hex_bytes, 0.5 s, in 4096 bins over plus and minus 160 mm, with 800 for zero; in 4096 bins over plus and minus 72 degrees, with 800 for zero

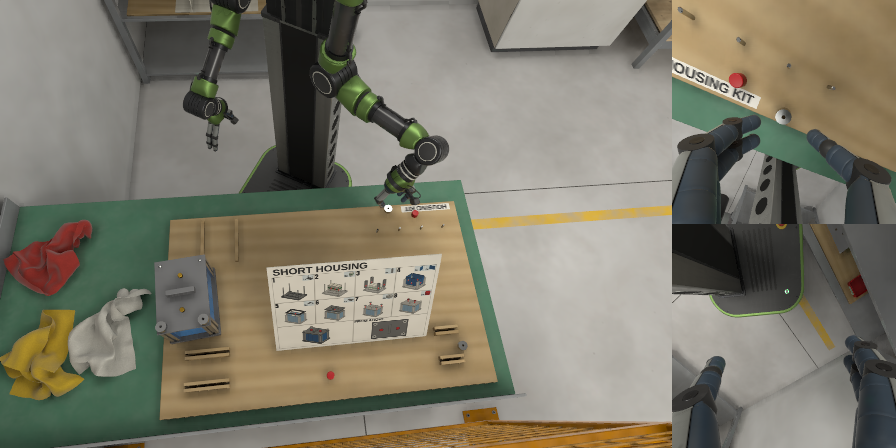R -330 1328 960, 0 100 0, -41 0 -91, 126, tips 0 -75 146, 12 74 147, -12 74 147. L 247 1143 602, 0 100 0, -90 0 -44, 50, tips 0 34 145, 12 -33 147, -12 -33 146. Base. Camera 2075, 6 91 41, 100 -7 0

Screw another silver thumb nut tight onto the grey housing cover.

7FB8028028008008000008008008008008008008008008008048088A78008008009A3800800800800800800800800800800800800
